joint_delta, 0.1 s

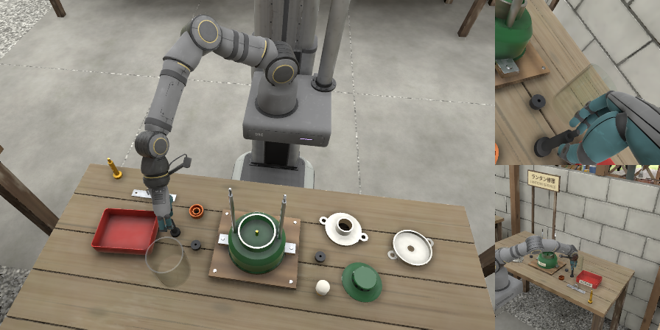R joints 71 54 52 86 -20 30 -41, 537 -241 82, 0 0 -100, 98 21 0, 26, tips 13 20 105, 17 59 106, 3 58 106. Torso joints 475. Base. Camera 907 44 868, -59 -11 -80, -15 99 -2

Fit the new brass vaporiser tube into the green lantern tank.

R518469530491503542517501t500499500i500500500m500500500 B500500500
